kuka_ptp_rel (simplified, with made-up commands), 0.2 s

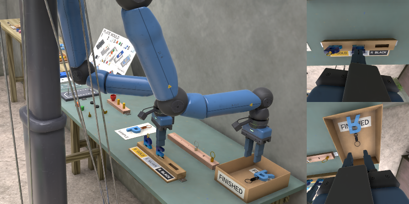R joints 17 16 78 0 -94 -17, 515 -350 118, 0 0 -100, -1 -100 0, 34. L joints -48 1 91 0 -92 35, 321 -55 85, 0 0 -100, -23 -97 0, 2. Torso joints 830. Base. Camera -550 -1222 860, 53 75 -38, 83 -56 5

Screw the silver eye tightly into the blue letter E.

R: PTP_REL {A1 0.00, A2 0.04, A3 -0.08, A4 0.00, A5 0.03, A6 0.00}
R: GRIP(33.9)
L: PTP_REL {A1 0.07, A2 0.14, A3 -0.16, A4 0.03, A5 0.06, A6 -23.49}
L: GRIP(0.0)
